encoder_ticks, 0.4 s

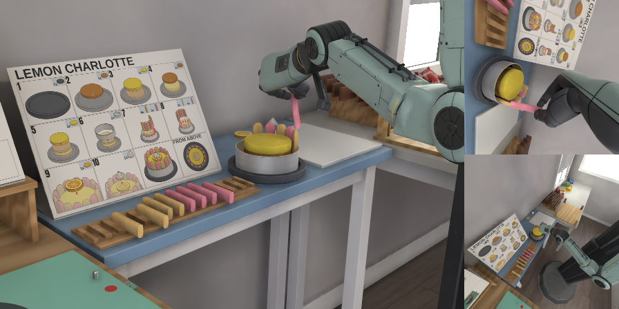R joints 78 -18 124 -11 -44 -62, 114 -463 192, -54 -68 -50, 81 -59 -8, 0, tips 19 43 148, 22 68 150, 8 54 76, -14 51 68. Torso joints 778. Base. Camera 589 749 486, -26 -91 -32, -96 27 2
2930,1848,3461,1918,1546,1341,0,19,43,148,22,68,150,8,54,76,-14,51,68,778,0,0,2048

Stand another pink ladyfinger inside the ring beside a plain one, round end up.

2935,1831,3427,1891,1642,1377,0,21,52,145,23,59,147,8,54,76,-14,51,68,778,0,0,2048
